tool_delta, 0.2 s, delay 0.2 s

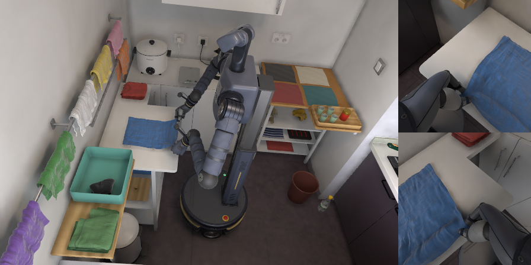R -22 1342 1339, -22 68 -70, -51 53 68, 0, tips 15 41 125, 17 53 126, 6 45 63, -10 43 56, -22 42 51. L -26 1342 1137, -18 69 70, 54 -52 66, 0, tips 15 -38 125, 17 -51 126, 6 -45 63, -10 -43 56, -22 -42 51. Base. Camera 1370, 7 73 68, 100 -9 0

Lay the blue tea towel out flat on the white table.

R497498496500500500511t500486499i498516500m500499510r500497508l501498507 L498501497499501500512t500511499i498483500m500501508r500502508l501502505 B500500500
